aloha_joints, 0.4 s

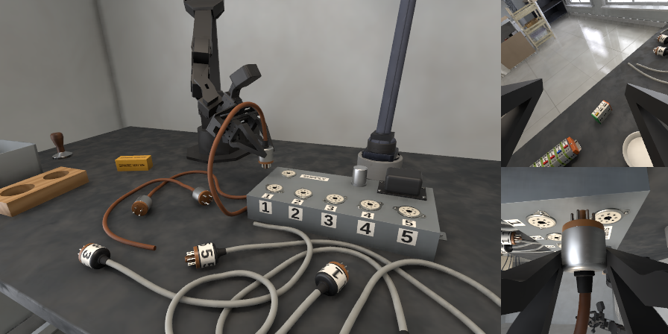R joints 36 -9 142 79 43 -119, 244 -171 908, -3 80 -59, -100 -6 -3, 30. L joints -78 -59 141 69 99 69, 254 477 1102, 88 -30 -37, -44 -80 -42, 66. Camera 708 127 1087, -75 -55 -37, -58 82 -5
[-1.356, -1.037, 2.459, 1.212, 1.725, 1.205, 1.00, 0.620, -0.149, 2.472, 1.376, 0.752, -2.081, 0.46]

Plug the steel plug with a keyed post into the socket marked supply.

[-1.356, -1.037, 2.459, 1.212, 1.725, 1.205, 1.00, 0.636, -0.140, 2.465, 1.377, 0.750, -2.081, 0.31]
